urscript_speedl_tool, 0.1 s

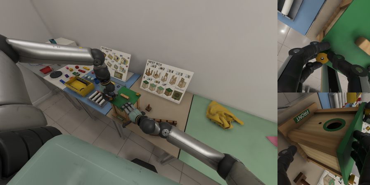R -71 587 336, -51 57 64, -35 -82 45, 109, tips 0 -64 145, 23 63 147, 0 63 147, -23 63 147. L -196 526 419, 0 100 1, 100 0 0, 17, tips 0 15 144, 23 3 142, 0 -19 146, -23 -8 145. Base. Head 20 48. Camera 729, 0 75 66, 100 0 0

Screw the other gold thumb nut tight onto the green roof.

speedl(in_tool([0.000, 0.000, 0.000, 0.00, 0.00, 0.00]), a=5) # right
rq_move(63) # right
set_thumb([0.000, 0.000, 0.000]) # right
set_index([0.000, 0.000, 0.000]) # right
set_middle([0.000, 0.000, 0.000]) # right
set_ring([0.000, 0.000, 0.000]) # right
speedl(in_tool([-0.001, 0.005, 0.000, -0.02, 0.00, 0.66]), a=5) # left
rq_move(250) # left
set_thumb([0.000, 0.000, 0.000]) # left
set_index([0.000, 0.000, 0.000]) # left
set_middle([0.000, 0.000, 0.000]) # left
set_ring([0.000, 0.000, 0.000]) # left
set_base([0.000, 0.000, 0.00])
set_head([0.00, 0.00])
